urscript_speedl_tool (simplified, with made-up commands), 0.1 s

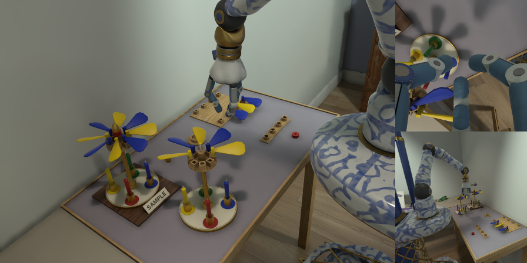R 22 528 818, -9 100 -1, 97 9 -23, 20, tips 0 -18 147, 16 9 147, -16 9 147. Base. Camera 761, -6 59 81, 99 10 0

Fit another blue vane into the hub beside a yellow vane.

speedl(in_tool([0.261, -0.076, 0.101, -0.18, 0.06, 0.60]), a=5)
rq_move(218)
set_thumb([0.000, 0.000, 0.000])
set_index([0.000, 0.000, 0.000])
set_middle([0.000, 0.000, 0.000])
set_base([0.000, 0.000, 0.00])
